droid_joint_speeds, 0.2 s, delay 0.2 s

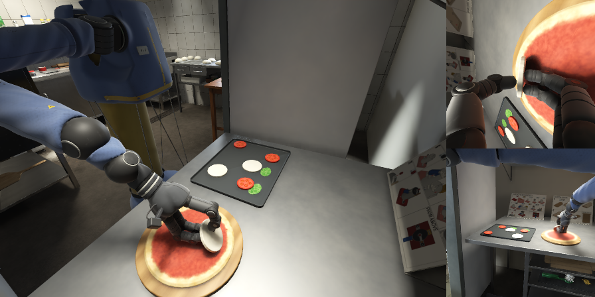R joints 68 86 -88 95 -27 -2 -94, 785 -722 66, 68 12 -73, -72 -13 -69, 12, tips 0 -19 159, 15 15 160, -15 15 160. Torso joints 720. Base. Camera 946 -1018 516, -31 80 -52, 94 33 -4

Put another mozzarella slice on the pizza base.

[0.09, -0.09, 0.06, -0.08, -0.51, -0.03, 0.04, 0.82, 0.000, -0.014, 0.000, 0.000, 0.009, 0.000, 0.000, 0.009, 0.001, 0.000, 0.000, 0.000, 0.00]
